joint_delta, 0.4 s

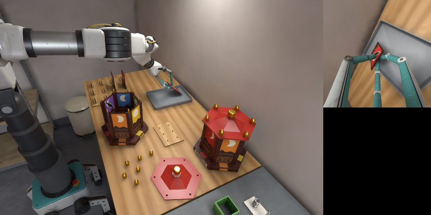R joints 85 13 -109 64 -126 54 77, 768 -18 71, 61 -7 -79, -78 9 -61, 2, tips 0 -9 199, 5 4 200, -5 5 199. Torso joints 442. Camera 254 -837 674, 38 68 -63, 88 -48 1

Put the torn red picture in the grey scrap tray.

R473496489513461495544498t500506498i493494496m507494497
